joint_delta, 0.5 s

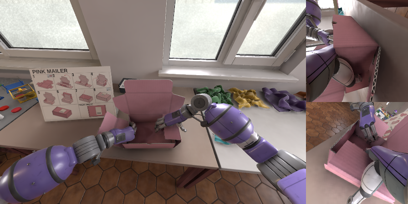R joints 63 36 -42 99 78 -78 -49, 460 -91 831, 0 0 -100, 1 100 0, 96, tips 15 -28 114, 21 121 115, 4 121 117, -12 122 112. L joints 41 57 -49 122 17 -22 -37, 474 121 835, 84 0 -54, 0 100 0, 0, tips 14 -38 123, 20 -50 125, 4 -49 125, -13 -48 122. Torso joints 420. Base. Head 0 43. Camera 173 0 1307, 73 0 -68, 0 -100 0

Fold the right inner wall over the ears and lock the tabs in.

R504487503522500503532500t500506503i500487508m500490506r500486509 L500498500494498502499500t503469485i499521489m501509495r501504498
